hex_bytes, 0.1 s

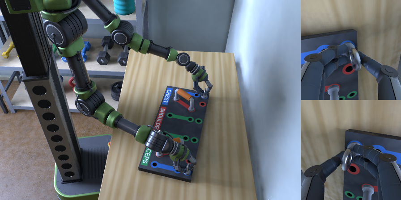R 153 1261 791, 34 94 -4, -94 34 9, 10, tips 0 -14 145, 12 12 147, -12 13 146. L 289 1261 1284, 31 94 -15, 85 -34 -40, 10, tips 0 14 145, 12 -14 147, -12 -12 146. Base. Camera 2122, -1 72 70, 100 1 0

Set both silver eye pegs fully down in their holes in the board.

800800800800800800FCD8008008008007F28018007F2800800800800800800800FB98007EE80080081F7F980080F802800800800
